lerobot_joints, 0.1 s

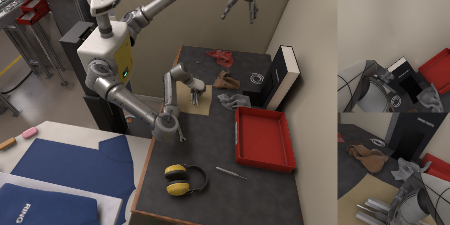R joints 67 38 -76 129 34 -89 105, 549 22 953, -1 19 -98, 100 3 -1, 0, tips 18 40 122, 19 62 124, 7 49 68, -11 46 61. L joints 116 44 -63 83 84 -99 64, 673 56 1408, 0 0 -100, -100 0 0, 104, tips 9 10 133, 25 -112 135, 6 -113 135, -11 -113 131. Torso joints 717. Base. Camera 561 -837 1820, -14 61 -78, 98 21 -1
{"right_j1.pos": 66.9, "right_j2.pos": 37.5, "right_j3.pos": -75.7, "right_j4.pos": 128.8, "right_j5.pos": 34.0, "right_j6.pos": -89.0, "right_j7.pos": 105.2, "right_grip.pos": 0, "right_thumb_x.pos": 17.9, "right_thumb_y.pos": 39.8, "right_thumb_z.pos": 122.4, "right_index_x.pos": 18.9, "right_index_y.pos": 61.6, "right_index_z.pos": 123.7, "right_middle_x.pos": 7.4, "right_middle_y.pos": 48.7, "right_middle_z.pos": 67.5, "right_ring_x.pos": -10.7, "right_ring_y.pos": 46.4, "right_ring_z.pos": 60.7, "left_j1.pos": 115.8, "left_j2.pos": 44.2, "left_j3.pos": -62.7, "left_j4.pos": 83.4, "left_j5.pos": 84.2, "left_j6.pos": -98.8, "left_j7.pos": 63.8, "left_grip.pos": 100, "left_thumb_x.pos": 8.8, "left_thumb_y.pos": 10.0, "left_thumb_z.pos": 133.1, "left_index_x.pos": 24.9, "left_index_y.pos": -112.5, "left_index_z.pos": 134.8, "left_middle_x.pos": 6.5, "left_middle_y.pos": -112.6, "left_middle_z.pos": 135.3, "left_ring_x.pos": -11.3, "left_ring_y.pos": -113.3, "left_ring_z.pos": 131.3, "t1.pos": 717.1, "forward.pos": 0.0, "left.pos": 0.0, "turn_left.pos": 0.0}

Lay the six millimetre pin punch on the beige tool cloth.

{"right_j1.pos": 66.5, "right_j2.pos": 37.4, "right_j3.pos": -76.0, "right_j4.pos": 128.6, "right_j5.pos": 33.5, "right_j6.pos": -88.7, "right_j7.pos": 105.1, "right_grip.pos": 0, "right_thumb_x.pos": 17.8, "right_thumb_y.pos": 47.2, "right_thumb_z.pos": 119.0, "right_index_x.pos": 19.9, "right_index_y.pos": 54.6, "right_index_z.pos": 120.5, "right_middle_x.pos": 7.4, "right_middle_y.pos": 48.7, "right_middle_z.pos": 67.4, "right_ring_x.pos": -10.7, "right_ring_y.pos": 45.9, "right_ring_z.pos": 61.5, "left_j1.pos": 115.7, "left_j2.pos": 44.2, "left_j3.pos": -62.7, "left_j4.pos": 83.4, "left_j5.pos": 84.1, "left_j6.pos": -98.8, "left_j7.pos": 63.9, "left_grip.pos": 100, "left_thumb_x.pos": 8.8, "left_thumb_y.pos": 10.0, "left_thumb_z.pos": 133.1, "left_index_x.pos": 24.9, "left_index_y.pos": -112.5, "left_index_z.pos": 134.8, "left_middle_x.pos": 6.5, "left_middle_y.pos": -112.6, "left_middle_z.pos": 135.3, "left_ring_x.pos": -11.3, "left_ring_y.pos": -113.3, "left_ring_z.pos": 131.3, "t1.pos": 717.2, "forward.pos": 0.1, "left.pos": 0.0, "turn_left.pos": 0.0}
